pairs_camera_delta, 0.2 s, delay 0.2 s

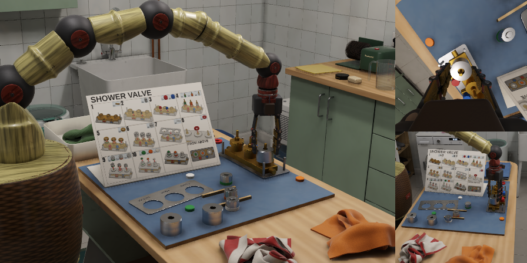R 226 53 1875, 0 95 32, -100 2 -7, 56. Base. Camera 755, 1 -95 -32

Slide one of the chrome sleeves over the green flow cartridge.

position x=+0 y=+9 z=+4 rotation rx=+0.1 ry=+0.0 rz=+0.1 grip=-9 | base forward=+0 left=+0 turn_left=+0.0
